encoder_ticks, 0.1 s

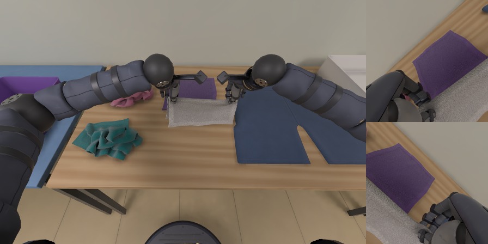R joints 68 48 -66 112 49 -80 54, 561 -180 971, -1 0 -100, 100 10 -1, 0, tips 18 44 122, 22 59 126, 3 57 125, -13 52 122, -27 54 109. L joints 75 25 -76 105 44 -87 68, 560 31 975, 0 0 -100, -99 10 0, 1, tips 16 -43 122, 20 -58 125, 4 -58 125, -13 -52 122, -28 -53 109. Torso joints 689. Base. Head 0 52. Camera 126 0 1394, 62 0 -78, 0 -100 0
2821,2592,1293,3322,2609,1138,2661,0,18,44,122,22,59,126,3,57,125,-13,52,122,-27,54,109,2904,2338,1187,3239,2551,1054,2823,1,16,-43,122,20,-58,125,4,-58,125,-13,-52,122,-28,-53,109,689,0,0,2048,2047,2636

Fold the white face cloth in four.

2821,2593,1293,3322,2609,1137,2661,0,19,66,111,20,41,119,4,50,121,-13,51,122,-27,54,109,2903,2338,1187,3239,2551,1054,2823,0,19,-66,111,20,-41,118,5,-50,121,-13,-52,122,-28,-54,109,689,0,0,2048,2046,2635
